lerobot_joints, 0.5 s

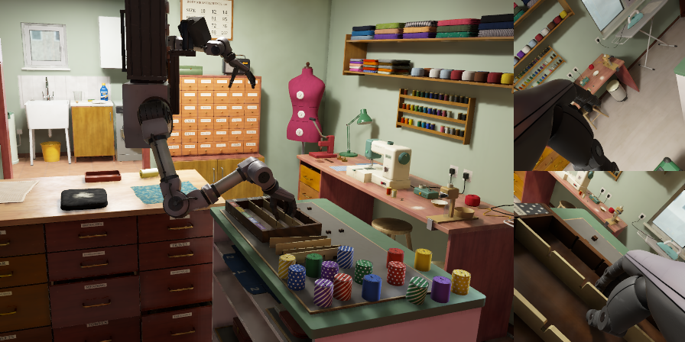R joints 11 24 112 41 -81 -15, 521 -311 940, 5 6 -100, 88 47 8, 18, tips 15 30 124, 22 63 125, 5 63 125, -12 62 121, -31 63 109. L joints 18 138 119 125 -51 25, 416 414 1378, 0 0 -100, -100 0 0, 96, tips 15 12 123, 26 -105 124, 5 -106 125, -16 -106 122, -40 -102 103. Torso joints 803. Base. Camera 216 -2032 1545, 11 96 -24, 99 -11 3
{"right_j1.pos": 11.2, "right_j2.pos": 23.7, "right_j3.pos": 111.9, "right_j4.pos": 40.7, "right_j5.pos": -81.5, "right_j6.pos": -14.8, "right_grip.pos": 18, "right_thumb_x.pos": 15.3, "right_thumb_y.pos": 30.3, "right_thumb_z.pos": 124.1, "right_index_x.pos": 21.9, "right_index_y.pos": 63.2, "right_index_z.pos": 125.1, "right_middle_x.pos": 5.0, "right_middle_y.pos": 63.0, "right_middle_z.pos": 124.8, "right_ring_x.pos": -12.1, "right_ring_y.pos": 62.1, "right_ring_z.pos": 121.4, "right_little_x.pos": -31.4, "right_little_y.pos": 63.0, "right_little_z.pos": 109.4, "left_j1.pos": 17.7, "left_j2.pos": 137.7, "left_j3.pos": 118.8, "left_j4.pos": 125.5, "left_j5.pos": -51.2, "left_j6.pos": 24.6, "left_grip.pos": 100, "left_thumb_x.pos": 15.0, "left_thumb_y.pos": 12.0, "left_thumb_z.pos": 123.1, "left_index_x.pos": 25.9, "left_index_y.pos": -105.4, "left_index_z.pos": 124.4, "left_middle_x.pos": 5.0, "left_middle_y.pos": -106.2, "left_middle_z.pos": 125.3, "left_ring_x.pos": -16.1, "left_ring_y.pos": -106.3, "left_ring_z.pos": 121.7, "left_little_x.pos": -39.7, "left_little_y.pos": -102.0, "left_little_z.pos": 103.2, "t1.pos": 802.6, "forward.pos": 0.0, "left.pos": 0.0, "turn_left.pos": 0.0}

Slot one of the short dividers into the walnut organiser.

{"right_j1.pos": 14.7, "right_j2.pos": 26.5, "right_j3.pos": 116.5, "right_j4.pos": 43.3, "right_j5.pos": -87.4, "right_j6.pos": -9.7, "right_grip.pos": 18, "right_thumb_x.pos": 15.3, "right_thumb_y.pos": 30.1, "right_thumb_z.pos": 124.1, "right_index_x.pos": 21.5, "right_index_y.pos": 63.0, "right_index_z.pos": 125.1, "right_middle_x.pos": 5.0, "right_middle_y.pos": 63.1, "right_middle_z.pos": 124.8, "right_ring_x.pos": -12.6, "right_ring_y.pos": 62.7, "right_ring_z.pos": 121.4, "right_little_x.pos": -31.1, "right_little_y.pos": 63.6, "right_little_z.pos": 109.6, "left_j1.pos": 17.8, "left_j2.pos": 137.7, "left_j3.pos": 118.8, "left_j4.pos": 125.5, "left_j5.pos": -51.3, "left_j6.pos": 24.6, "left_grip.pos": 100, "left_thumb_x.pos": 15.0, "left_thumb_y.pos": 12.0, "left_thumb_z.pos": 123.1, "left_index_x.pos": 25.9, "left_index_y.pos": -105.4, "left_index_z.pos": 124.4, "left_middle_x.pos": 5.0, "left_middle_y.pos": -106.2, "left_middle_z.pos": 125.3, "left_ring_x.pos": -16.1, "left_ring_y.pos": -106.3, "left_ring_z.pos": 121.7, "left_little_x.pos": -39.7, "left_little_y.pos": -102.0, "left_little_z.pos": 103.2, "t1.pos": 802.6, "forward.pos": 0.0, "left.pos": 0.0, "turn_left.pos": 0.0}
